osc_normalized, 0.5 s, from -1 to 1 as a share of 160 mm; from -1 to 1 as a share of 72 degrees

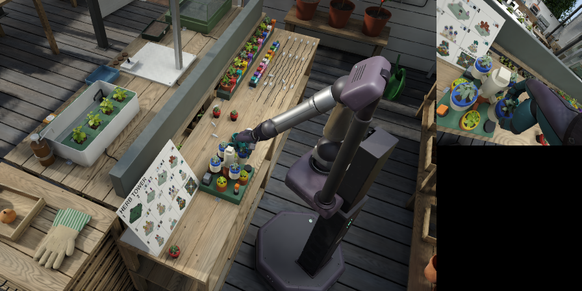R 360 219 211, -1 -2 -100, 96 26 -2, 40, tips 16 17 124, 23 73 125, 6 72 125, -10 43 55, -22 42 50. Base. Camera -344 1018 1461, 48 -44 -75, -65 -76 3

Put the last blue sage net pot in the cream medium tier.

[-0.006, -0.003, -0.010, 0.000, 0.000, 0.000, 0.46, 0.000, 0.000, 0.000, 0.000, 0.000, 0.000, 0.000, 0.000, 0.000, 0.000, 0.000, 0.000, 0.000, 0.000, 0.000, 0.000, 0.000, 0.000]
